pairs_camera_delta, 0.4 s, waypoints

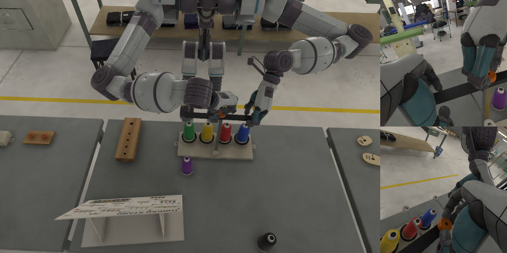R 129 -44 975, 5 55 83, 89 -41 22, 11, tips 21 37 133, 30 80 136, 8 56 87. L 233 -30 991, -35 63 69, 3 -73 69, 21, tips 24 -29 134, 25 -87 135, 9 -54 93. Base. Camera 1850, 0 -58 -81

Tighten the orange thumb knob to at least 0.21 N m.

R: position x=+0 y=+0 z=+0 rotation rx=-0.1 ry=+0.0 rz=+0.0 grip=+6 thumb thumb_x=+3 thumb_y=-3 thumb_z=-1 index index_x=-3 index_y=+4 index_z=-1 middle middle_x=+0 middle_y=+0 middle_z=-1 | L: position x=+0 y=+0 z=+0 grip=+1 thumb thumb_x=+0 thumb_y=+0 thumb_z=+0 index index_x=+0 index_y=+0 index_z=+0 middle middle_x=-1 middle_y=+0 middle_z=+0 | base forward=+0 left=+0 turn_left=+0.0
